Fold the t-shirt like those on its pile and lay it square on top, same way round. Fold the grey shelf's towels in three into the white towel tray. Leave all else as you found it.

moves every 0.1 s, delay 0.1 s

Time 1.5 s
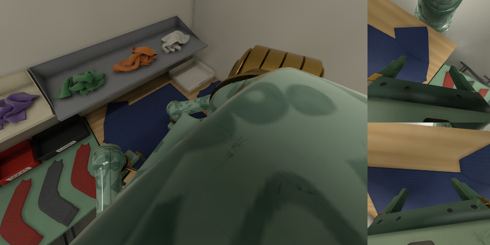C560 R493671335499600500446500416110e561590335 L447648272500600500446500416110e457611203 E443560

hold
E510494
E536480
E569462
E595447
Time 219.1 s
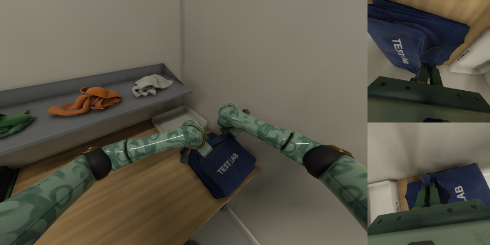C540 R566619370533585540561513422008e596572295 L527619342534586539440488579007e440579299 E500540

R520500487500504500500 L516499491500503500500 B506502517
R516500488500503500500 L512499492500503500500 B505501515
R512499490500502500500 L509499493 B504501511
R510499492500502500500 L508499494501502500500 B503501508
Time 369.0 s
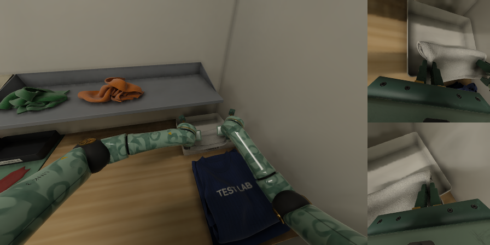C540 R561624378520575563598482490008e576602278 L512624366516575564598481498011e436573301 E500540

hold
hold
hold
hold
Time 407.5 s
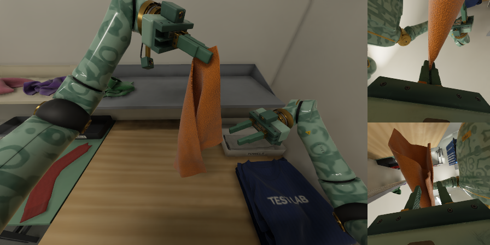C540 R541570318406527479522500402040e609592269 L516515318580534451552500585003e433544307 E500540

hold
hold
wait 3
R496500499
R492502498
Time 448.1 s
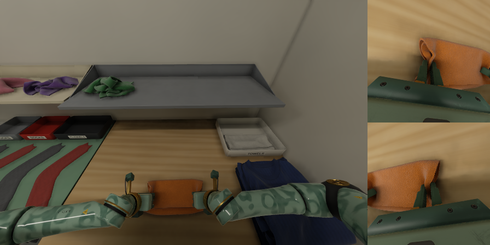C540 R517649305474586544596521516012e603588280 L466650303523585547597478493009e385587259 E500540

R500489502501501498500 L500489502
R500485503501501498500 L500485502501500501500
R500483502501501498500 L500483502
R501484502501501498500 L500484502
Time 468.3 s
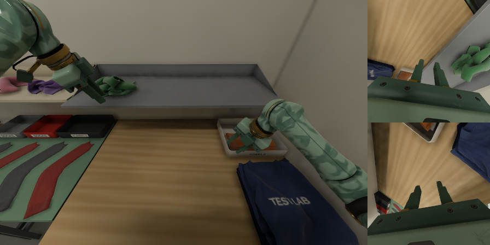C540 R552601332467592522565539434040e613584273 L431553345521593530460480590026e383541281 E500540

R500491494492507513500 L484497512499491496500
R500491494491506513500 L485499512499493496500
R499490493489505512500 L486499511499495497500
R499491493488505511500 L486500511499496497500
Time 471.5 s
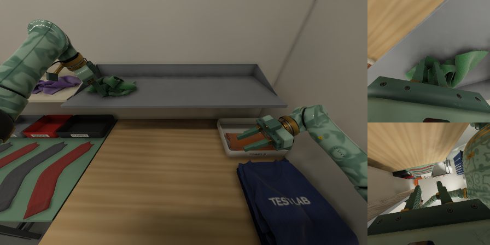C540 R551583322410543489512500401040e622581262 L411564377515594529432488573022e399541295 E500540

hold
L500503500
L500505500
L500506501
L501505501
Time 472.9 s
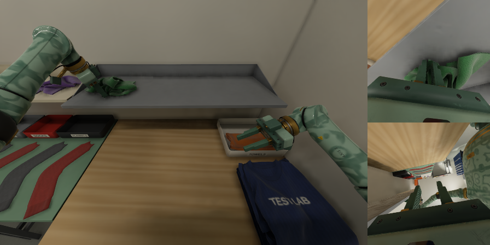C540 R551583322410543489512500401040e622581262 L411567378515594529432489573013e399543295 E500540

hold
hold
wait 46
L500500498500500500500
L500497495501501499500
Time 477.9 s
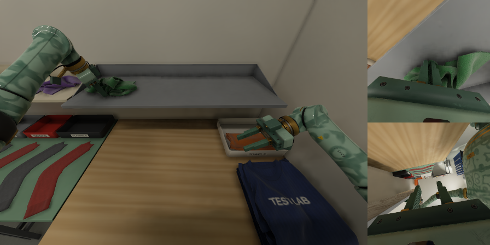C540 R551583322410543489512500401040e622581262 L411567378515594530432488573006e399543295 E500540

L501493493501502498500
L502490491501503498500
L502488491501503498500
L502488492501502498500
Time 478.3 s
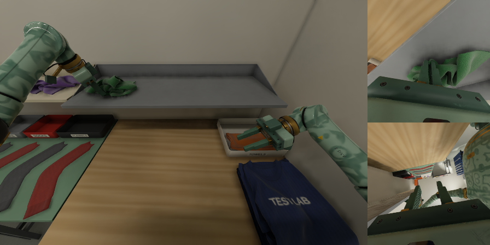C540 R551583322410543489512500401040e622581262 L412564375518593531434488575005e396543293 E500540

L503488492501502498500
L503488492501502498500
L504487492501502498500
L505487492502502498500
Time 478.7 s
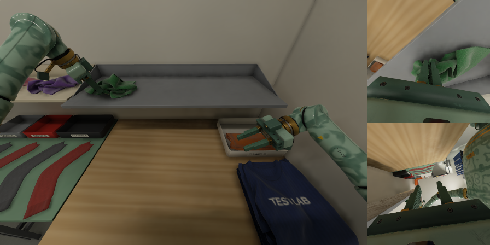C540 R551583322410543489512500401040e623581262 L413559372522592532436489576005e394542291 E500540

L505488492502503498500
L505489492
L504491494500502499500
L503494496
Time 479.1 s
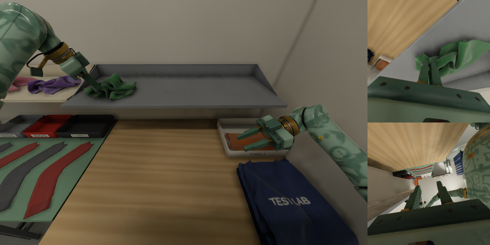C540 R551583322410543489512500401040e623581262 L415554369525591533438489578005e392541289 E500540

L502496498501501499500
hold
hold
hold
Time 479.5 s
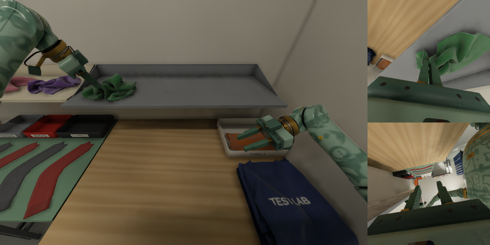C540 R551583322410543489512500401040e623581262 L416553368526591533439489579005e391540289 E500540

hold
L502493498500500499500
L504485495501501498500
L506478492503502497500
L508475491503502496500
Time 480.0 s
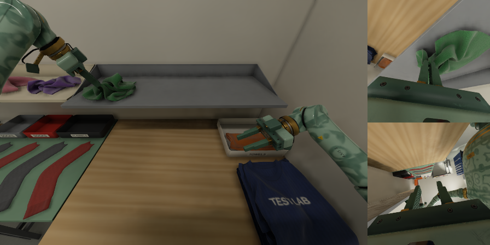C540 R551583322410543489512500401040e623581262 L417550367528590534439489579005e391539289 E500540

L510474491503503496500
L511475491503503495500
L512476490503502495500
L513476489504502496500
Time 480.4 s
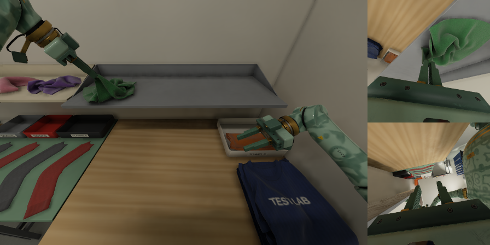C540 R551583322410543489512500401040e622581262 L421539364534586537442489580005e390536287 E500540

L513478489503503496500
L514480489503504495500
L515481489502504495500e501499500
L517480488502505495500
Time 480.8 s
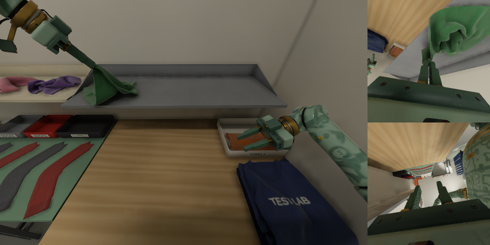C540 R551583322410543489512500401040e622581262 L426531360540583539444489582005e389533286 E500540

L519479488502506495500
L521480487502506495500
L522481486502505495500
L522482486502505495500
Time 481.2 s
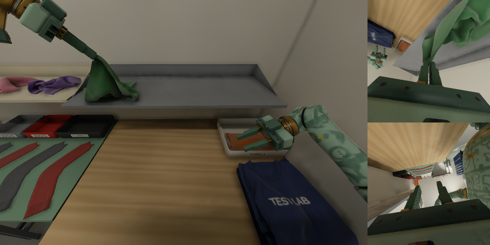C540 R551583322410543489512500401040e622581262 L435522355550578538450490586005e390531287 E500540

L522484486502506495500
L523486487502506495500
L523490487502505495500
L523492486502505495500
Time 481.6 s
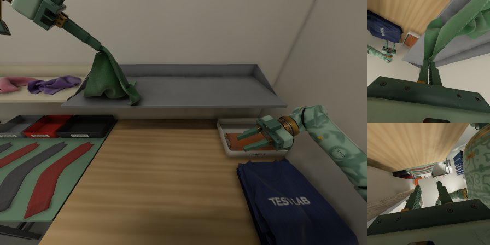C540 R551583322410543489512500401040e622581262 L444515349558573536456490589005e391530287 E500540

L523495486502505496500
L523497486501505497500
L524499486500505497500
L524499486500506497500
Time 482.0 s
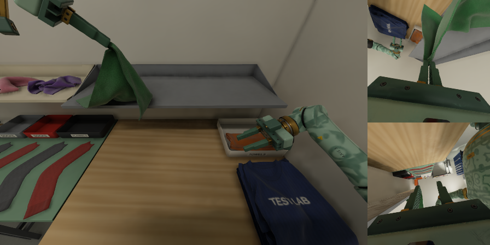C540 R551583322410543489512500401040e622581262 L454513343565568534462490592005e392531288 E500540

L524498486501506497500
L525498485501505497500
L525499485500505498500
L525499486500505498500
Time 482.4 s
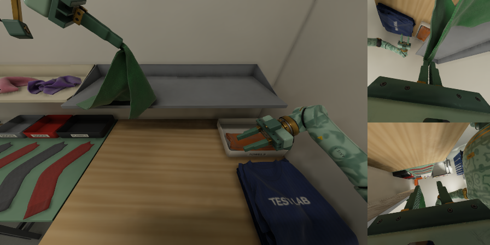C540 R551583322410543489512500401040e622581262 L465512338570565529469491595005e394533290 E500540

L526498486500505497500e510505508
L525499486500505497500e512504509
L525499486501505497500
L525499486501505498500
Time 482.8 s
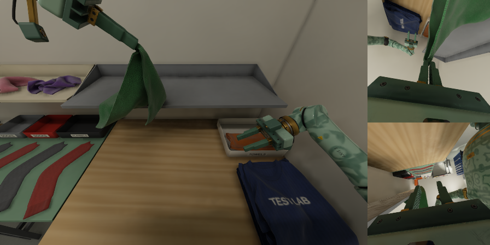C540 R551583322410543489512500401040e622581262 L476512332574563524475492597005e398534294 E500540

L525500486500504498500
L525501487499504498500
L525502488499504498500
L525502488499504498500
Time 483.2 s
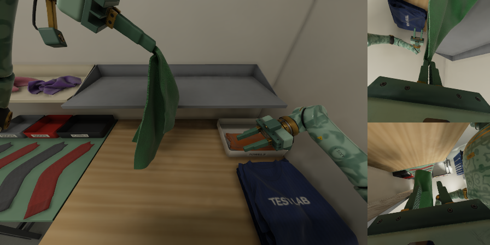C540 R551583322410543489512500401040e622582262 L487512326577560520481492598005e403535297 E500540

L525503488499503498500
L524504488500503497500
L519503490500503498500
L512501493500502499500
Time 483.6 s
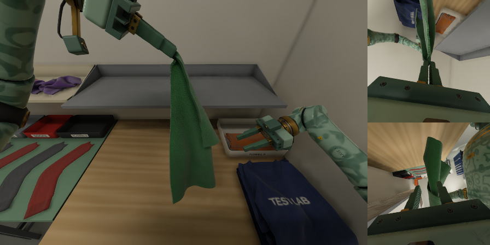C540 R551583322410543489512500401040e622582262 L498514322580558515486494599005e408536300 E500540

L506500497500501499500
hold
L500500499
hold
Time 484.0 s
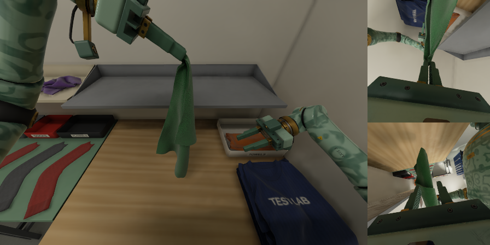C540 R551583322410543489512500401040e622582262 L501514320581557513488494599005e410536301 E500540

hold
hold
hold
hold
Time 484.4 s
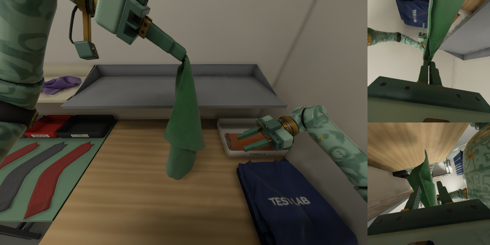C540 R551583322410543489512500401040e622582262 L501514320581557513488494599005e410537301 E500540

hold
hold
hold
hold
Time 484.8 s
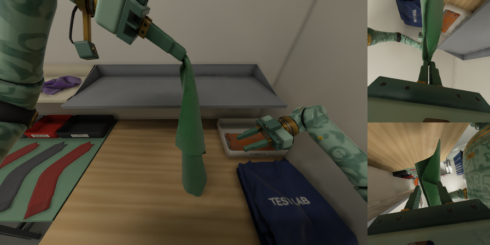C540 R551583322410543489512500401040e622582262 L501514320581557513488494599005e410537301 E500540

hold
hold
hold
hold
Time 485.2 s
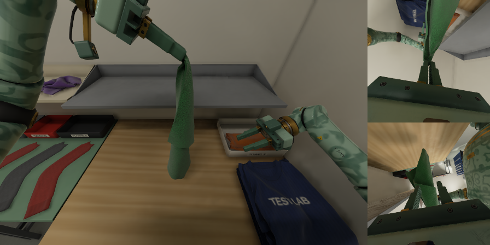C540 R551583322410543489512500401040e622582262 L501514320581557513488494599005e410537301 E500540

hold
hold
hold
hold
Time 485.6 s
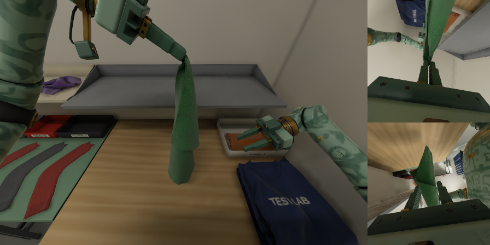C540 R551583322410543489512500401040e622582262 L501514320581557513488494599005e410537301 E500540

hold
hold
hold
hold
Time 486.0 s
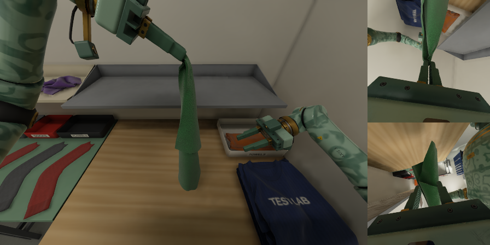C540 R551583322410543489512500401040e622582262 L501514320581557513488494599005e410537301 E500540

hold
hold
hold
hold
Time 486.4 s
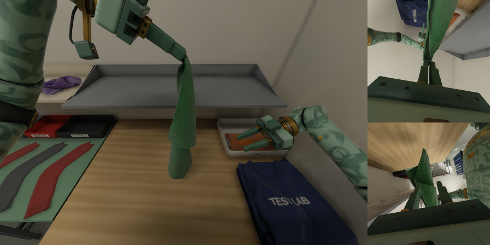C540 R551583322410543489512500401040e622582262 L501514320581557513488494599005e410537301 E500540

hold
hold
hold
hold
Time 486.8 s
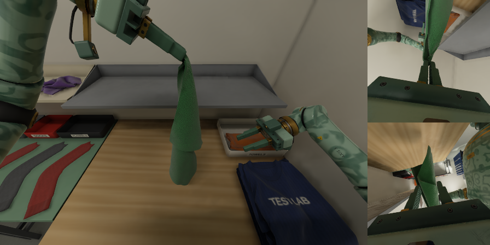C540 R551583322410543489512500401040e622582262 L501514320581557513488494599005e410537301 E500540

hold
hold
hold
hold
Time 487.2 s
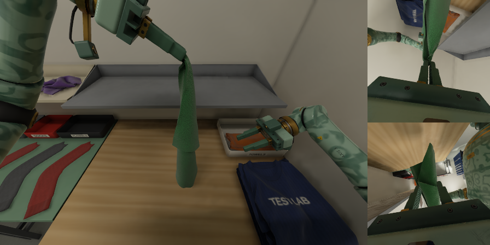C540 R551583322410543489512500401040e622582262 L501514320581557513488494599005e410537301 E500540

hold
hold
hold
hold
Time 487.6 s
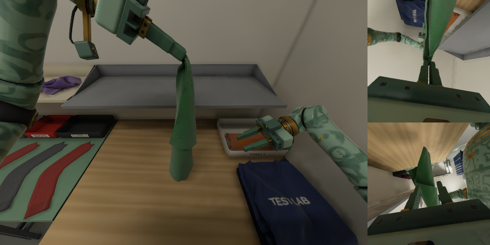C540 R551583322410543489512500401040e622582262 L501514320581557513488494599005e410537301 E500540

hold
hold
hold
hold
